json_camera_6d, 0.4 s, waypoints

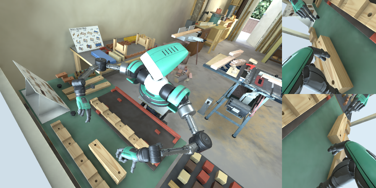R -386 145 907, -38 84 38, 73 53 -43, 93, tips 15 -8 124, 24 101 126, 6 100 125, -10 40 66, -22 39 59. L -82 364 722, -39 83 39, 72 54 -43, 93, tips 15 8 124, 24 -101 125, 7 -100 126, -10 -40 66, -21 -39 60. Base. Camera 849, 16 -74 -65
{"right": {"position": [-0.386, 0.145, 0.907], "rotation": [0.561, -0.120, 0.819, 0.735, 0.529, -0.426], "gripper": 0.093, "thumb": [0.015, -0.008, 0.124], "index": [0.024, 0.101, 0.126], "middle": [0.006, 0.100, 0.125], "ring": [-0.010, 0.040, 0.066], "little": [-0.022, 0.039, 0.059]}, "left": {"position": [-0.082, 0.364, 0.722], "rotation": [0.571, -0.107, 0.814, 0.720, 0.542, -0.434], "gripper": 0.093, "thumb": [0.015, 0.008, 0.124], "index": [0.024, -0.101, 0.125], "middle": [0.007, -0.100, 0.126], "ring": [-0.010, -0.040, 0.066], "little": [-0.021, -0.039, 0.060]}, "base": [0.000, 0.000, 0.000]}

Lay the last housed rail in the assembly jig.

{"right": {"position": [-0.448, 0.191, 0.838], "rotation": [0.562, -0.106, 0.820, 0.729, 0.533, -0.430], "gripper": 0.093, "thumb": [0.015, -0.008, 0.124], "index": [0.024, 0.100, 0.126], "middle": [0.006, 0.101, 0.125], "ring": [-0.010, 0.040, 0.065], "little": [-0.022, 0.040, 0.059]}, "left": {"position": [-0.144, 0.411, 0.652], "rotation": [0.567, -0.091, 0.819, 0.720, 0.538, -0.439], "gripper": 0.093, "thumb": [0.015, 0.008, 0.124], "index": [0.024, -0.100, 0.125], "middle": [0.007, -0.101, 0.126], "ring": [-0.010, -0.040, 0.066], "little": [-0.021, -0.039, 0.060]}, "base": [0.000, 0.000, 0.000]}
